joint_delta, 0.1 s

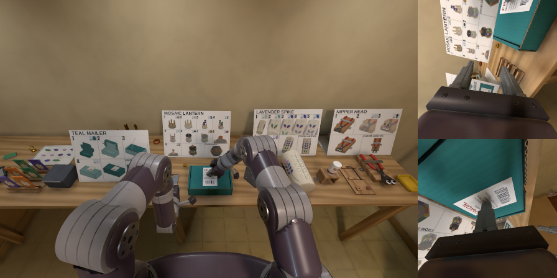R joints -9 60 16 74 -117 -32 61, 556 -3 87, 14 50 -85, -96 29 1, 0. L joints -12 22 72 98 12 -79 92, 457 153 153, 92 2 -38, -38 0 -93, 60. Torso joints 785. Base. Camera 24 0 865, 72 0 -70, 0 -100 0

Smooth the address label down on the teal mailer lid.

R500487500512496500505500 L552470488533456525483500 B500500500
